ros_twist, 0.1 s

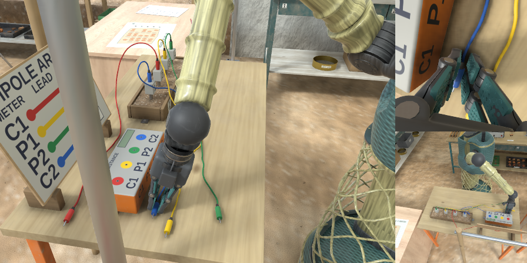R 784 -352 21, 20 -24 -95, -60 73 -31, 12. Camera 1107 128 606, -56 -61 -56, -74 68 0

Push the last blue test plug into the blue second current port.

twist: {linear: {x: -0.007, y: 0.006, z: 0.022}, angular: {x: 0.00, y: 0.00, z: 0.00}}
gripper: {position: 0.000}
